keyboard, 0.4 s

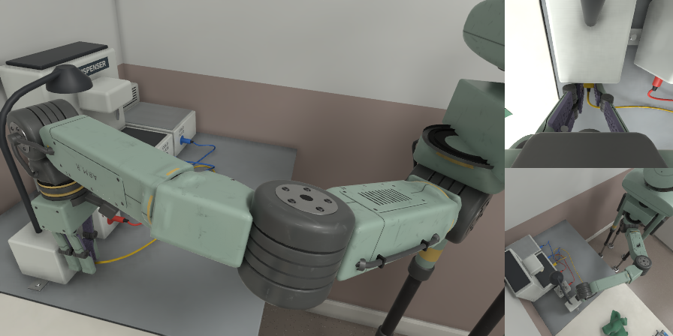R -256 454 399, 2 100 0, 21 0 98, 17. Base. Camera 503, 4 53 85, 100 -8 0

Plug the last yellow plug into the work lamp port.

> a2 w1 x8
